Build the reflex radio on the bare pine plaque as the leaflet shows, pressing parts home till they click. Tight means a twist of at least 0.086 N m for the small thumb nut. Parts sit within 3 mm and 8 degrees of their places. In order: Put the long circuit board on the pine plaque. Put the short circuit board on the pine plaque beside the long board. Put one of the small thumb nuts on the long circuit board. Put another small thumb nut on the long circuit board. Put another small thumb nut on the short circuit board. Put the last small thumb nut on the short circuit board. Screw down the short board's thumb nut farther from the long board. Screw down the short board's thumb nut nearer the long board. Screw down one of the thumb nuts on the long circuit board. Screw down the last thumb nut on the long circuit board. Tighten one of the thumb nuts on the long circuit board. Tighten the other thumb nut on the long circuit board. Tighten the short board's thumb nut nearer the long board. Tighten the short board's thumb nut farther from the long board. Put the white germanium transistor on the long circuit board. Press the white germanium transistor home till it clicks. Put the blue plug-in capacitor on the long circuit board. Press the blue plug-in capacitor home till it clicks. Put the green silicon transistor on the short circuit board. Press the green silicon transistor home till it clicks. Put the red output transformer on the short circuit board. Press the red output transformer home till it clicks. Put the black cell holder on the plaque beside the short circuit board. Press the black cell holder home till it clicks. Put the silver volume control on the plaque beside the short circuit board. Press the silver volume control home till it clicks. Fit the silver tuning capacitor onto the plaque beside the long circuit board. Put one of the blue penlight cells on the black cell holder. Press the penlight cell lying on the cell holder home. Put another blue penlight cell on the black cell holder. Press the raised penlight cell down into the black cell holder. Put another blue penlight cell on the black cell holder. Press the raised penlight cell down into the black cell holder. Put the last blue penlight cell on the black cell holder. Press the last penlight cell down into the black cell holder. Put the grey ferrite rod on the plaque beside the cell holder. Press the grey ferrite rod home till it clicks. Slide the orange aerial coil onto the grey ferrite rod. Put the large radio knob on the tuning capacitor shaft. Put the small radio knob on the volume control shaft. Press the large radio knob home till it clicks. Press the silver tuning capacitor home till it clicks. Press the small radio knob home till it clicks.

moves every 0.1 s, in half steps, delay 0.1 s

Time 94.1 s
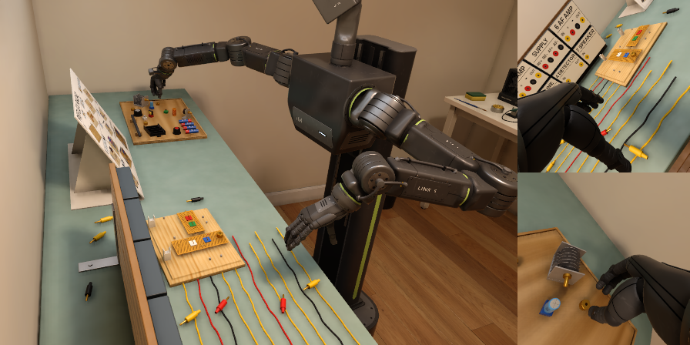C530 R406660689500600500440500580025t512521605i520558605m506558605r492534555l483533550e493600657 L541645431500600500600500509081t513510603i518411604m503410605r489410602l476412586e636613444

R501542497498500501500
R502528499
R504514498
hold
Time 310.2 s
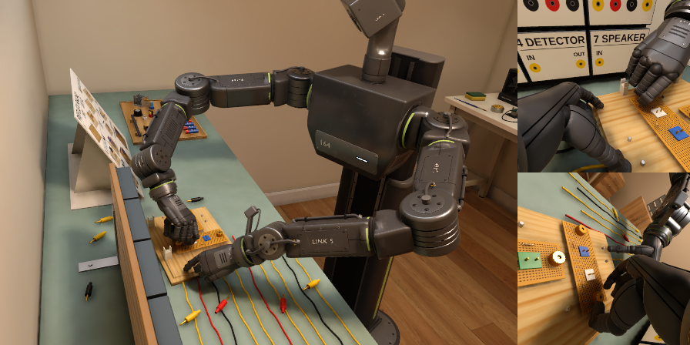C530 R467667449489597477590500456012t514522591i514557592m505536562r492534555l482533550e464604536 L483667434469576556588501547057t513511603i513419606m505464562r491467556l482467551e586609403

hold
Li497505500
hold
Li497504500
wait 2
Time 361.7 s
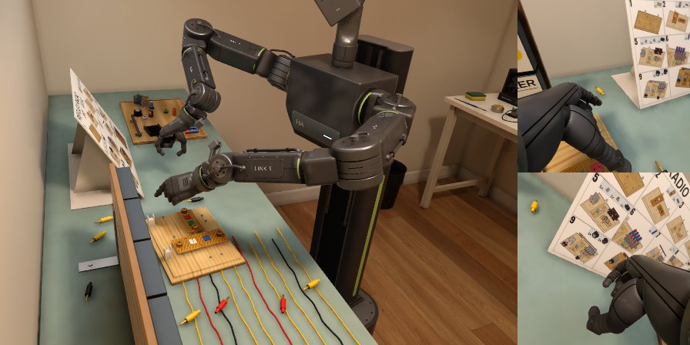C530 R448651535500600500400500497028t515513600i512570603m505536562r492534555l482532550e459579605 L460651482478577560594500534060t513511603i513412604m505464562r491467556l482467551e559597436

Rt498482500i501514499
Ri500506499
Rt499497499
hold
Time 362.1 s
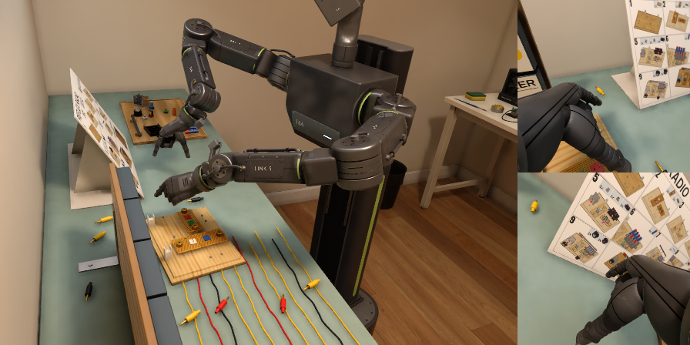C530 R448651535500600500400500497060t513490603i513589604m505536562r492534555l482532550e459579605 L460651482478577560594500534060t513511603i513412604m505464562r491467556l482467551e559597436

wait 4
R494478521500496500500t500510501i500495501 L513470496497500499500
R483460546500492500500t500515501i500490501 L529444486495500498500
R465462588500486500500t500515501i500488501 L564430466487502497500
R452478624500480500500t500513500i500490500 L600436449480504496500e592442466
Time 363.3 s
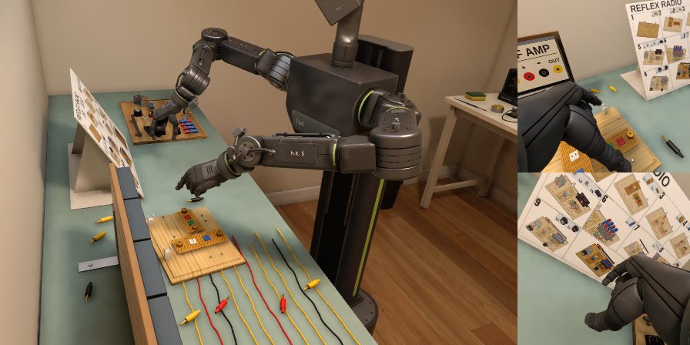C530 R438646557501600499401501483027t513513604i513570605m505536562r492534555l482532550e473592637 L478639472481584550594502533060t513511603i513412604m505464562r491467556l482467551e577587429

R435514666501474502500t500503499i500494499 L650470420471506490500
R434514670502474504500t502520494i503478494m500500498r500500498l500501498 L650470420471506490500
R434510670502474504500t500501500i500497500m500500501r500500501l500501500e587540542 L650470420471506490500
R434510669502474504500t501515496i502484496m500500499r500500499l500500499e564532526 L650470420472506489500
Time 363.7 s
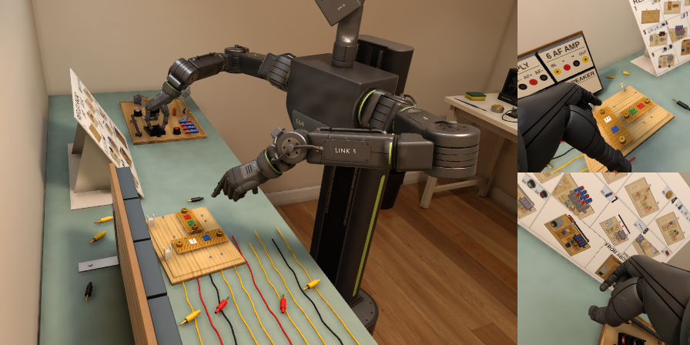C530 R427649583502600499405501469010t513524603i513556604m505536562r492534555l482533550e493608652 L501635459485592537595503530060t513511603i513412604m505464562r491467556l482467551e601585427

R433512667502472504500t499491503i498508503m500500501r500500501l500500501e544520516 L650470420472508489500
R432512665501472502500e519510506 L648472420472508489500
R434512664501472502500e499506498 L647472419471508487500
R434510664501474502500e479502490 L648472420471506487500
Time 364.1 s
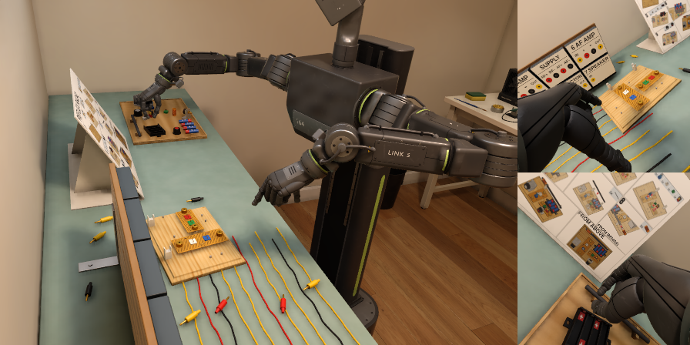C530 R415651612501600499411501454009t513524604i513555605m506536562r492534555l482533550e502612656 L527630444491597521596503527060t513511603i513412604m505464562r491467556l482467551e631593435

R435512659501474502500l501500500 L646474421471506487500
R440516650501476502500 L637480426472506489500
R450526620502478504500 L615498439478506491500
R463534587504484503500 L586514453483504493500
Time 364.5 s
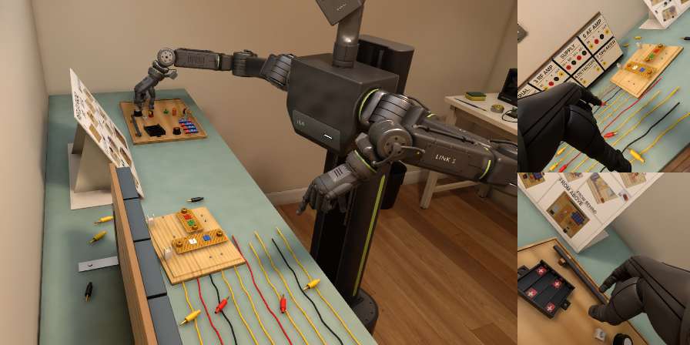C530 R406653634501600499418500443012t513521605i513557606m506536562r492534555l482533550e497611654 L546626433496600507597502524060t513511603i513412604m505464562r491467556l482467551e643601442

R478528551 L555520471
hold
R495504509
L506502499499500498500
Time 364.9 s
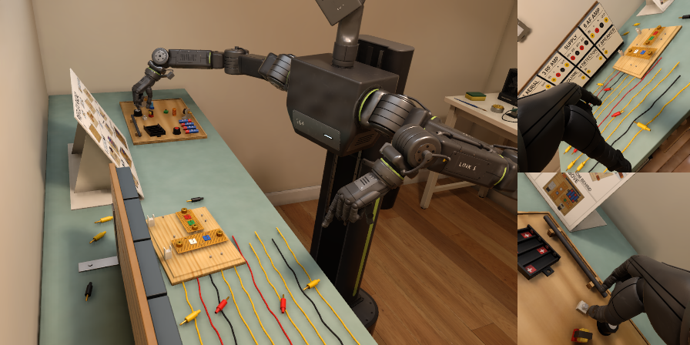C530 R401658646500600500422500438012t513521605i513557606m506536562r492534555l482533550e490608650 L557628427499600500598501522060t513511603i513412604m505464562r491467556l482467551e649606448

hold
hold
hold
R506516499 L502500499
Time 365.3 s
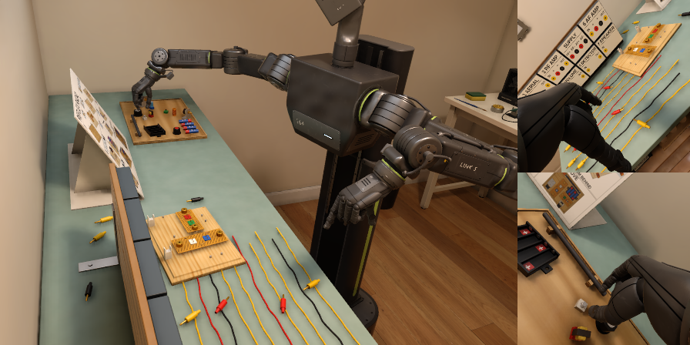C530 R401658646500600500422500438012t513521605i513557606m506536562r492534555l482533550e490608650 L558628427500600500598500522060t513511603i513412604m505464562r491467556l482467551e649606448

R510532497500498500500
R511542499
R509540500
R506536499
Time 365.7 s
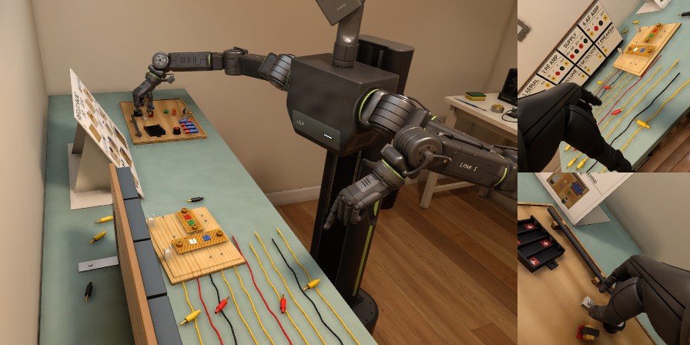C530 R402664646500600500422500437012t513521605i513557606m506536562r492534555l482533550e490609650 L558628426500600500598500522060t513511603i513412604m505464562r491467556l482467551e649606448

R504532500
hold
hold
hold
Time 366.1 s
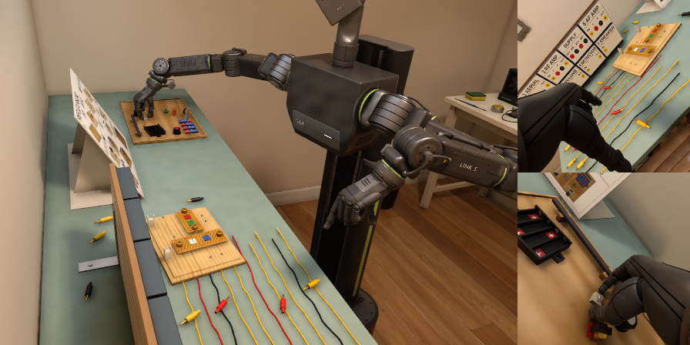C530 R402668646500600500422500437012t513521605i513557606m506536562r492534555l482533550e490609650 L557628426500600500598500522060t513511603i513412604m505464562r491467556l482467551e649606448

R502500499
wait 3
Rt500505500i500495500
Rt500507500i500494500
Ri501493500
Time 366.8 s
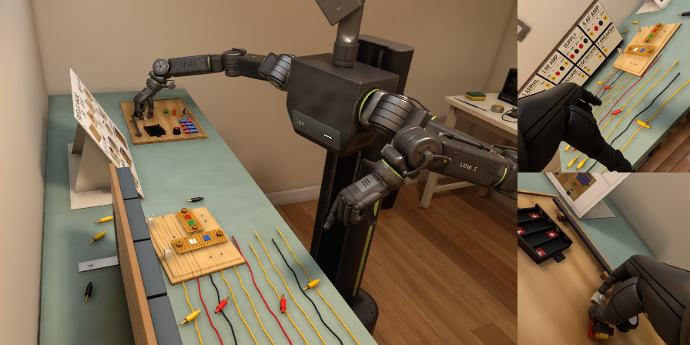C530 R402668646500600500422500437007t513525605i513553606m506536562r492534555l482533550e490609650 L558628426500600500598500522060t513511603i513412604m505464562r491467556l482467551e649606448

Rt500506500i501493500
Rt500503499i501495499
Rt501507498i501493498r500500499
Rt501512496i502489496m500500498r500500498l500500498
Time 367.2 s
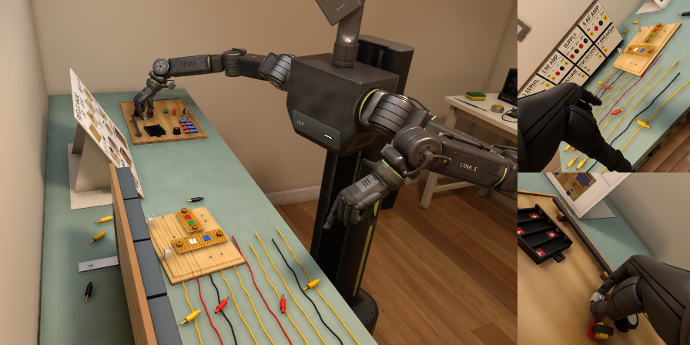C530 R402668646500600500422500437004t513527605i513550606m506536562r492534555l482533550e490609650 L558628426500600500598500522060t513511603i513412604m505464562r491467556l482467551e649606448

Rt501516494i502486494m500500497
Rr500500497
R500494500t502515495i502485494m500500497l501500498
R500486500r500500498
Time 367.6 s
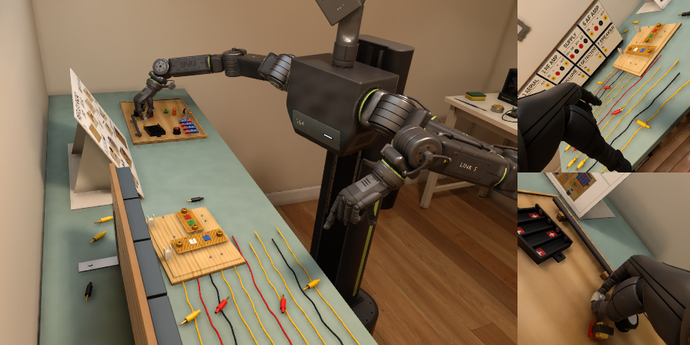C530 R402668646500600500422500437002t512528604i513550605m506537559r492534553l482533548e490609650 L557628426500600500598500522060t513511603i513412604m505464562r491467556l482467551e649606448

R502464499m500500497r500500498l501500498
R502448499
R503454501m500500497r500500498l500500498
R503470501
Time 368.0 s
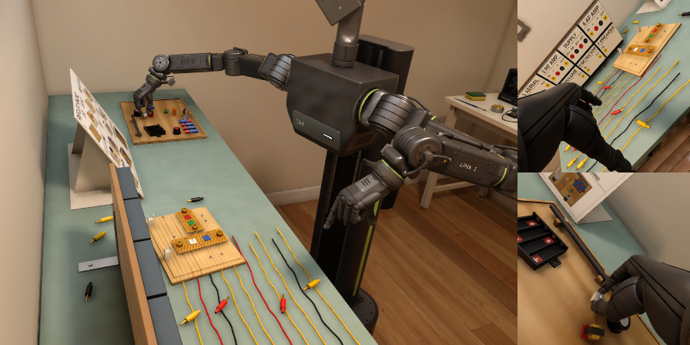C530 R402662645500600500422500437002t513528604i513550605m506537556r492534551l483533546e490609651 L558628426500600500598500522060t513511603i513412604m505464562r491467556l482467551e649606448

Rm500500498r500500498l500500498
hold
Rm500501498r500501498l500501499
hold
hold
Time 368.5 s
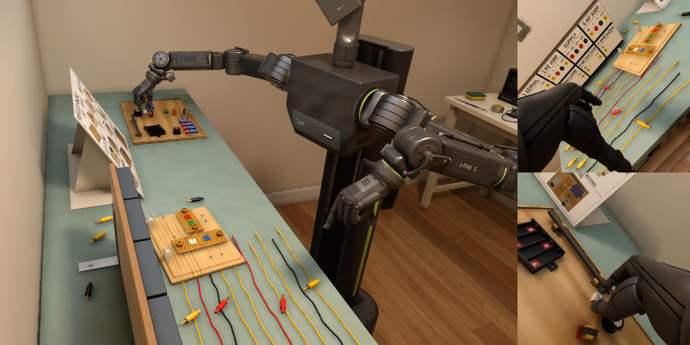C530 R402661646500600500422500437002t513528604i513550605m506537553r492534548l482534544e491609651 L557628426500600500598500522060t513511603i513412604m505464562r491467556l482467551e649606448

hold
hold
hold
hold
hold
hold
Rr499501499l500501499
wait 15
R512488470e520514508
R525478437498502501500
R540476396498504501500
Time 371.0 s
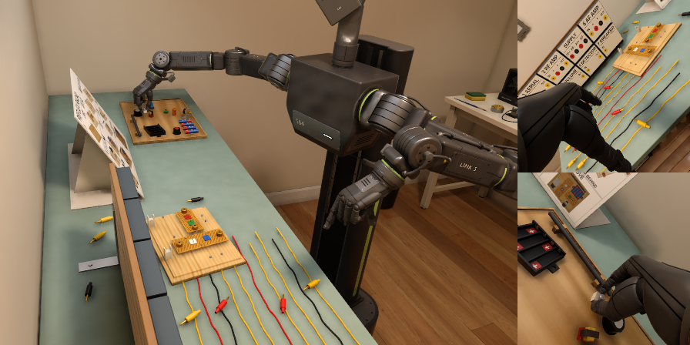C530 R403660644501600500422500437003t513528604i513550605m506538553r491535547l482535543e491609651 L557628426500600500598500522060t513511603i513412604m505464562r491467556l482467551e649606448

R553482367
R558488347500506500500e543508519
R563492338e529502513
R563494333498506501500e512498505
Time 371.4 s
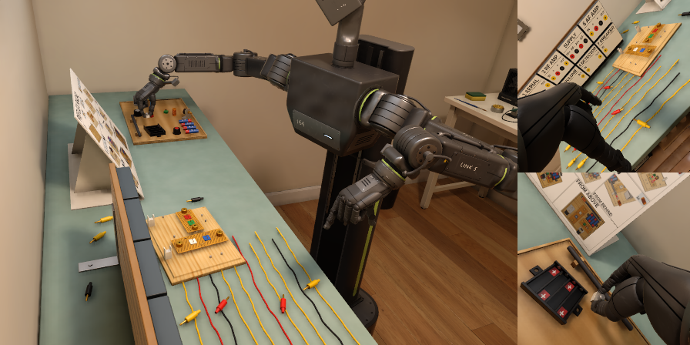C530 R411658620500600501420501440003t513528604i513550605m506538553r491535547l482535543e500612655 L558628426500600500598500522060t513511603i513412604m505464562r491467556l482467551e649606448

R563496333e496490500
R563496333497504499500e476484492
R563498333497504499500e462480485
R565498332497506499500e446474477
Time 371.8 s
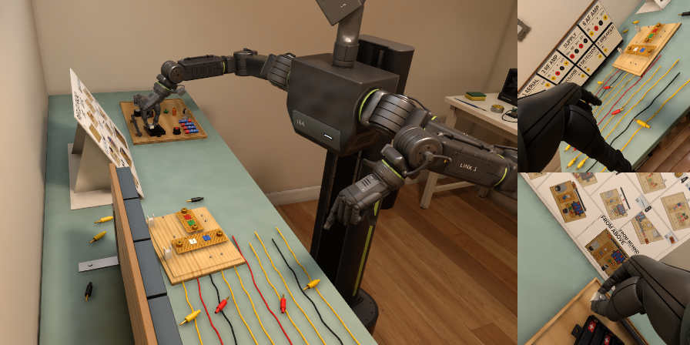C530 R420657598500600501419500442003t513528604i513550605m506538553r491535547l482535543e499610655 L558628426500600500598500522060t513511603i513412604m505464562r491467556l482467551e649606448

R564496335e430462466
R564496335498506501500e413452449
R564498335
R564498335497506499500
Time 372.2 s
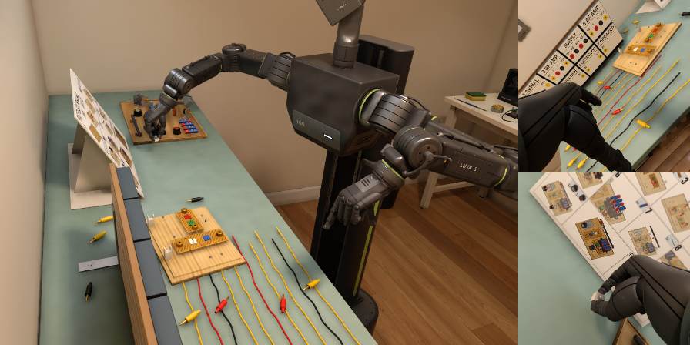C530 R430657568500600501417500445003t513528604i513550605m506538553r491535547l482535543e485603647 L558628426500600500598500522060t513511603i513412604m505464562r491467556l482467551e649606448

R564498335
R564496335497506499500
R565496337
R565496337497506499500
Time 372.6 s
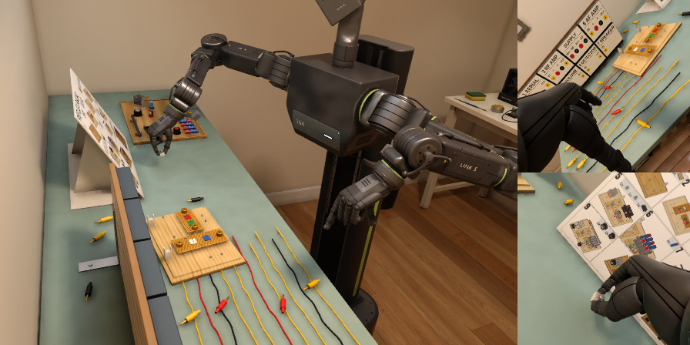C530 R439657546500600501415501447003t513528604i513550605m506538553r491535547l482535543e471595634 L557628426500600500598500522060t513511603i513412604m505464562r491467556l482467551e649606448

R565498337497506499500
R564498335e440470315
R564496335498504501500e460468306
R562496336498504501500e479474308
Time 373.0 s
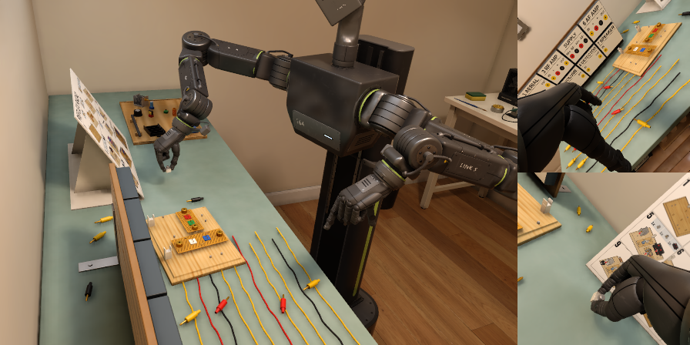C530 R448656520500600500414501449003t513528604i513550605m506538553r491535547l482535543e458589607 L558628426500600500598500522060t513511603i513412604m505464562r491467556l482467551e649606448

R563496338498506501500e497484312
R565496337e515492317
R565496337498506501500e532496320
R565496337t503515495r500501500e551484323
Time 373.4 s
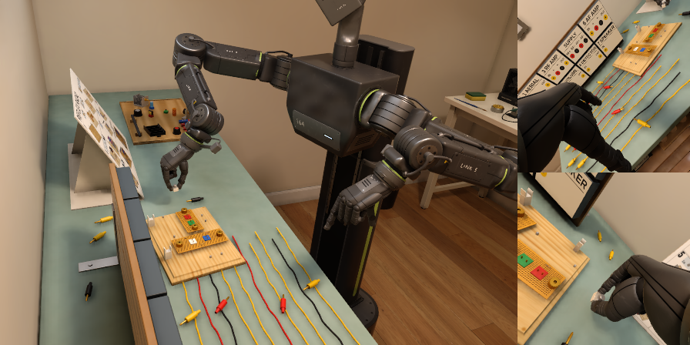C530 R459656491500600500412500452003t513528604i513550605m506538553r491535547l482535543e457585570 L558629426500600500598500522060t513511603i513412604m505464562r491467556l482467551e649606449

R564496339497506499500e566486331
R560496341e576500342
R557500349496504500500e580520358
R548512376496504502500e574532383
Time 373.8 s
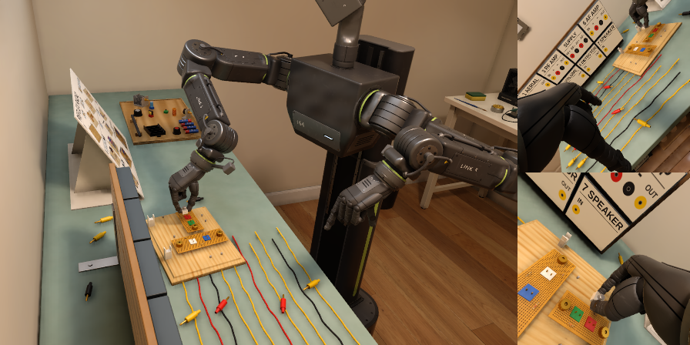C530 R468656468501600500411501454003t514528605i513550605m506538553r491536547l482535543e465584550 L558629426500600500598500522060t513511603i513412604m505464562r491467556l482467551e649606449

R535524409
R520522446498502501500
hold
hold
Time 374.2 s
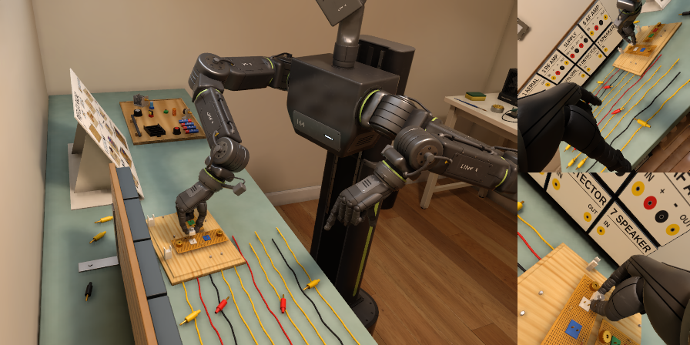C530 R474659453500600500410500456003t514528605i513550605m506538553r491536547l482535543e476590534 L558629426500600500598500522060t513511603i513412604m505464562r491467556l482467551e649606448

hold
hold
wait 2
Rt500515495
R498498505
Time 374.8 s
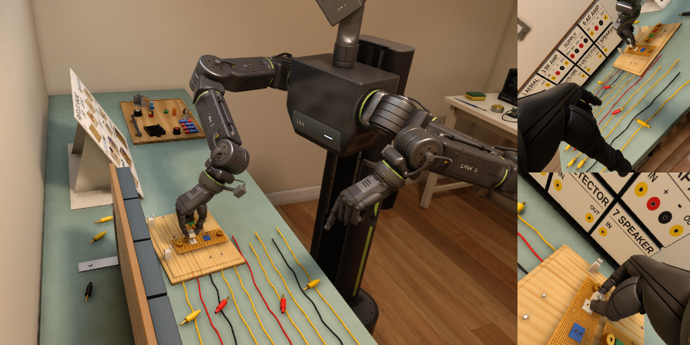C530 R474659453500600499410500456003t514528605i513550605m506538553r491536547l482535543e476590533 L558629426500600500598500522060t513511603i513412604m505464562r491467556l482467551e649606449

hold
hold
hold
hold
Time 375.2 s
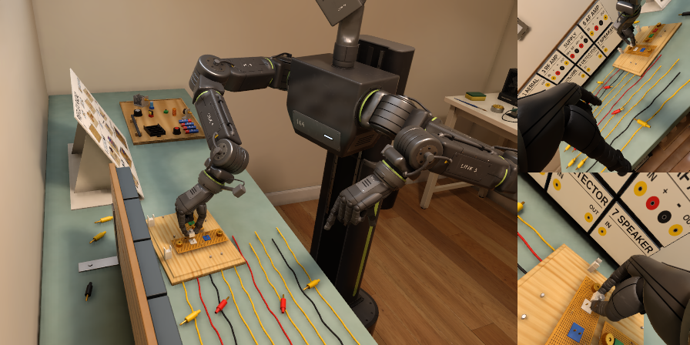C530 R473659453500600499410500456003t513528604i513550605m506538553r491536547l482535543e476590534 L558629426500600500598500522060t513511603i513412604m505464562r491467556l482467551e649606449

hold
R503500505497498499500
R506504508497496499500
R506508508
R505512506
hold
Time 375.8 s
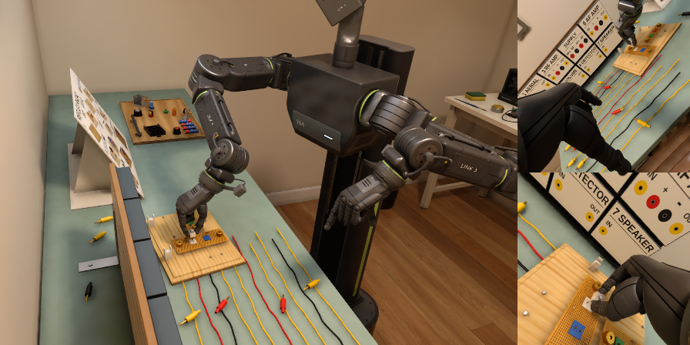C530 R474660454500600498411500455003t513528604i513550605m506538553r491536547l482535543e475590535 L558628426500600500598500522060t513511603i513412604m505464562r491467556l482467551e649606449

hold
hold
hold
hold
hold
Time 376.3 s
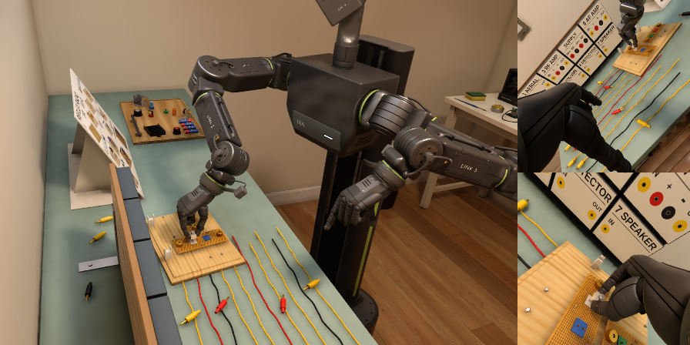C530 R474661454501600498411500454003t513528604i513550605m506538553r491536547l482535543e475591534 L558629426500600500598500522060t513511603i513412604m505464562r491467556l482467551e649606449

hold
R501502502498500501500
R501504502
R501508502
R501508502
R501510502
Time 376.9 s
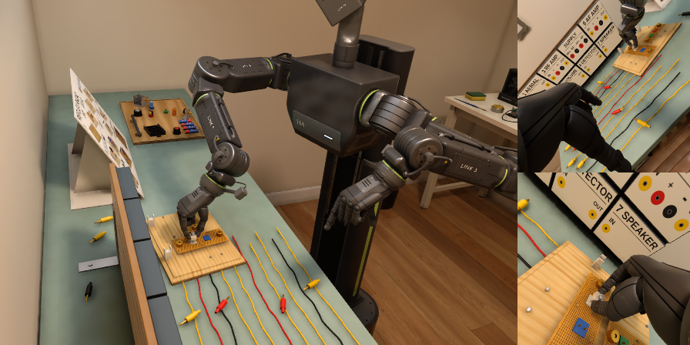C530 R474662454500600498411499454003t513528604i513550605m506538553r491536547l482535543e475591534 L558629426500600500598500522060t513511603i513412604m505464562r491467556l482467551e649606449

R501508502
R500506504
hold
hold
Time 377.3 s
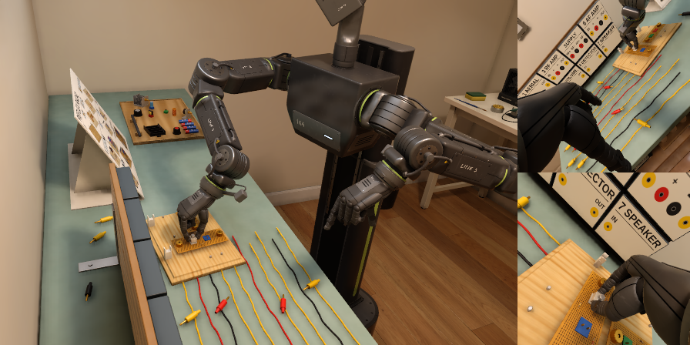C530 R474664454500600498411499454003t513528604i513550605m506538553r491536547l482535543e475592534 L558629426500600500598500522060t513511603i513412604m505464562r491467556l482467551e649606449

hold
R501498502
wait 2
Rt502512497i502488496
Rt501504499i501495499
